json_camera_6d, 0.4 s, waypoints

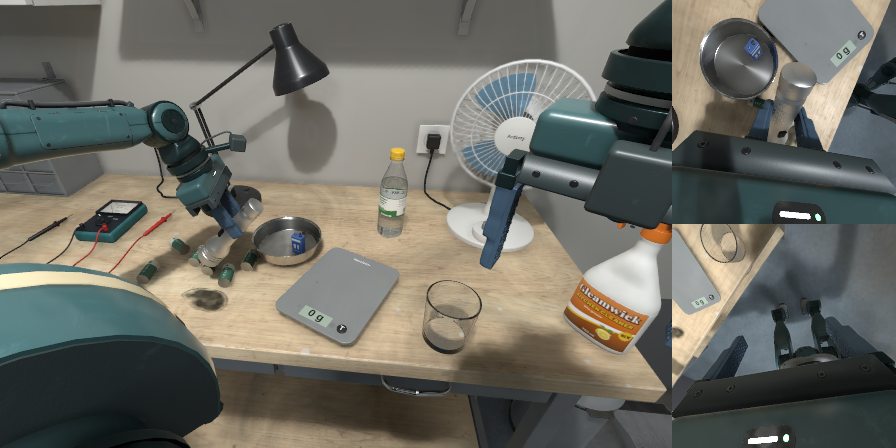R 176 44 249, 0 83 55, 76 36 -54, 110. L -183 2 631, 39 73 56, 1 61 -80, 30. Camera 494, 0 -83 -55
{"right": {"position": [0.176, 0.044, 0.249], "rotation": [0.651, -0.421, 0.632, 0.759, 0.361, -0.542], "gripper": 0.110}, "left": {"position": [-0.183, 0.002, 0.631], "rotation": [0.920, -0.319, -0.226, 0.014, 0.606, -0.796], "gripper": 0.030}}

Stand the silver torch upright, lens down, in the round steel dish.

{"right": {"position": [0.176, 0.044, 0.249], "rotation": [0.651, -0.421, 0.632, 0.759, 0.360, -0.542], "gripper": 0.110}, "left": {"position": [-0.152, -0.065, 0.673], "rotation": [0.674, -0.629, -0.388, 0.089, 0.590, -0.803], "gripper": 0.000}}
